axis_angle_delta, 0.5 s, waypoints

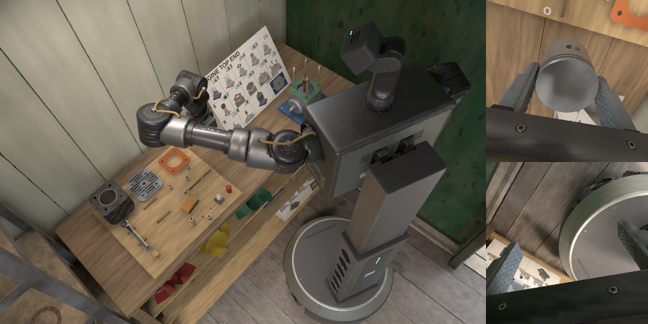R 106 -323 538, 0 0 -100, -97 26 0, 110. L 461 409 1059, 0 0 -100, 91 42 0, 62. Base. Camera -472 531 2332, 51 -13 -85, -40 -91 -9

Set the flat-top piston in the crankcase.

right position: 0.0 0.0 0.0; rotation: 0.54 -0.84 -0.07 0.1
left position: 0.0 -0.1 0.1; rotation: 0.47 -0.88 0.00 0.1; gripper: 5.3
base: 0.0 0.0 -15.6
